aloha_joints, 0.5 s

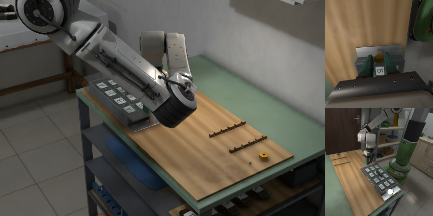R joints 37 48 -93 104 -132 98 144, 675 180 77, 0 0 -100, -98 -20 0, 33. Torso joints 495. Base. Camera 73 -993 871, 41 75 -52, 88 -47 1
[0.642, 0.831, -1.618, 1.814, -2.303, 1.704, 2.505, 0.35, 0.495, 0.000, 0.000, 0.000]

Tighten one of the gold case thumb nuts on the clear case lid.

[0.603, 0.980, -1.730, 1.800, -2.181, 1.570, 1.903, 0.35, 0.495, 0.000, 0.000, 0.000]
